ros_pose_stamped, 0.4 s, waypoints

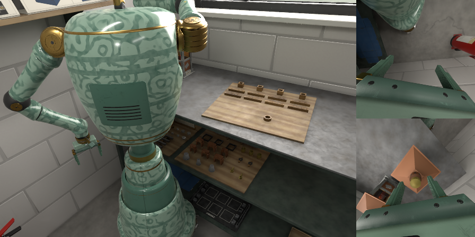R 537 4 1125, 0 0 -100, -29 96 0, 60. L 131 324 646, 1 1 -100, -56 83 0, 110. Base. Camera -834 -211 1497, 84 4 -54, 1 -100 -6
right_pose: {position: {x: 0.5375, y: 0.0037, z: 1.1252}, orientation: {x: 0.147, y: -0.989, z: 0.001, w: 0.001}}
right_gripper: {position: 0.0599}
left_pose: {position: {x: 0.1313, y: 0.3242, z: 0.6460}, orientation: {x: -0.291, y: 0.957, z: 0.004, w: 0.004}}
left_gripper: {position: 0.1100}
base: {forward: 0.0000, left: 0.0000, turn_left: 0.000}

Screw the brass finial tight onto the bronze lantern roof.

right_pose: {position: {x: 0.5032, y: 0.0038, z: 1.1715}, orientation: {x: 0.146, y: -0.989, z: 0.002, w: 0.001}}
left_pose: {position: {x: 0.1312, y: 0.3242, z: 0.6461}, orientation: {x: -0.291, y: 0.957, z: 0.004, w: 0.004}}
base: {forward: 0.0000, left: -0.0001, turn_left: 0.000}
